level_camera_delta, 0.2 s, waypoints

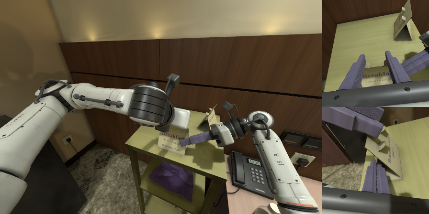R 91 332 322, -86 48 14, 36 40 84, 0. L 57 250 360, 31 62 72, 92 1 -40, 49. Base. Camera 383, 0 47 88, 100 0 0

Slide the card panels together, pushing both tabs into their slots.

R500500500500500500512 L500499500500500500500
